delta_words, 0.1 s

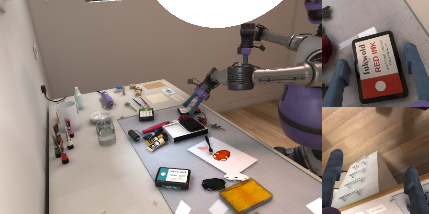R 444 383 1334, 0 100 0, -38 0 -93, 100. L 110 524 1160, -66 74 -12, -19 0 98, 90. Camera 543, -2 40 92, 100 6 0

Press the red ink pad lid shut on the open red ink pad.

R right 0 L right 0 close 27
